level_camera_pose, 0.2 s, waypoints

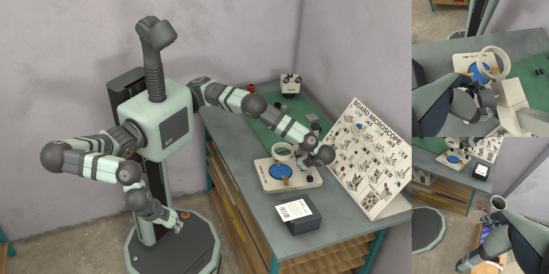R -169 956 752, -32 88 36, 93 35 -3, 81, tips 13 -10 103, 18 89 104, 3 90 105, -11 90 102. L 359 1056 1138, 33 43 84, 71 -70 8, 33, tips 11 -17 104, 20 -62 105, 5 -62 105, -8 -36 46. Base. Camera 1209, -2 64 77, 100 4 0
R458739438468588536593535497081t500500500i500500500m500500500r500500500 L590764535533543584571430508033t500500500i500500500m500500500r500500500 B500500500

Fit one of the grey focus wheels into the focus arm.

R458739438468588536593535496081 L589764536533544584571430508018t508468489i499517496m500516495r500501501
